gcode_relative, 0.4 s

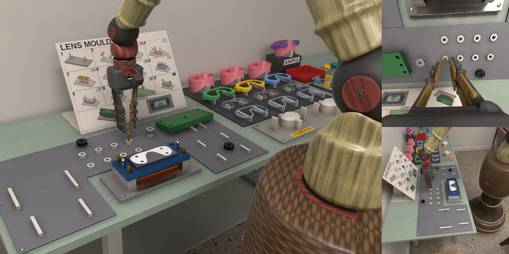R 641 -251 68, 0 0 -100, 52 86 0, 24. Base. Camera 108 604 573, 32 -83 -46, -93 -38 4

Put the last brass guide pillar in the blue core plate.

G91 G1 X1.3 Y-0.6 Z-22.5
